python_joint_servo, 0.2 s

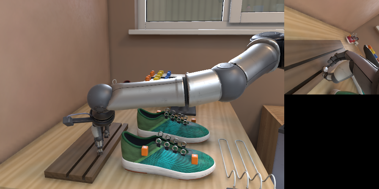R joints 78 -8 -91 57 63 -74 80, 515 -439 47, -1 0 -100, -53 -85 0, 27, tips 12 19 104, 20 59 105, 6 59 105, -8 34 55. Torso joints 747. Base. Camera 855 112 382, -66 -70 -27, -73 68 0
arm.servo_j([1.362, -0.143, -1.595, 0.996, 1.099, -1.298, 1.395])
arm.gripper.move(0.027)
arm.move_thumb(0.012, 0.019, 0.104)
arm.move_index(0.020, 0.059, 0.105)
arm.move_middle(0.006, 0.059, 0.105)
arm.move_ring(-0.008, 0.034, 0.055)
torso.move(0.747)
base.move(0.000, 0.000, 0.000)

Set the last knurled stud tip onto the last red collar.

arm.servo_j([1.344, -0.134, -1.583, 0.977, 1.101, -1.283, 1.415])
arm.gripper.move(0.025)
arm.move_thumb(0.013, 0.021, 0.104)
arm.move_index(0.020, 0.058, 0.105)
arm.move_middle(0.006, 0.057, 0.105)
arm.move_ring(-0.008, 0.034, 0.056)
